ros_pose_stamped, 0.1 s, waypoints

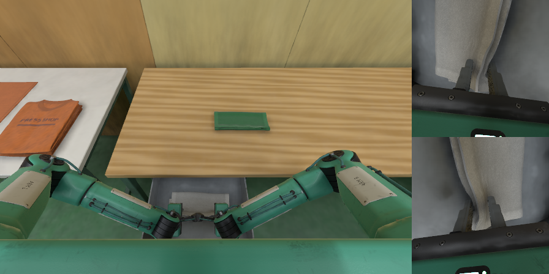R 344 -49 668, 41 10 -91, 91 0 41, 26. L 344 108 666, 41 -10 -91, -91 1 -41, 26. Base. Head 0 52. Camera 129 0 1487, 61 0 -79, 0 -100 0
right_pose: {position: {x: 0.3435, y: -0.0491, z: 0.6678}, orientation: {x: 0.685, y: 0.697, z: 0.182, w: 0.112}}
right_gripper: {position: 0.0259}
left_pose: {position: {x: 0.3440, y: 0.1084, z: 0.6662}, orientation: {x: -0.681, y: 0.700, z: -0.181, w: 0.114}}
left_gripper: {position: 0.0255}
base: {forward: 0.0000, left: 0.0000, turn_left: 0.000}
head: {pan: -0.001, tilt: 0.907}

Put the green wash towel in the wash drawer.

right_pose: {position: {x: 0.3315, y: -0.0488, z: 0.6699}, orientation: {x: 0.688, y: 0.699, z: 0.169, w: 0.098}}
left_pose: {position: {x: 0.3317, y: 0.1087, z: 0.6682}, orientation: {x: -0.680, y: 0.701, z: -0.184, w: 0.116}}
base: {forward: -0.0006, left: 0.0000, turn_left: 0.000}
head: {pan: -0.003, tilt: 0.907}
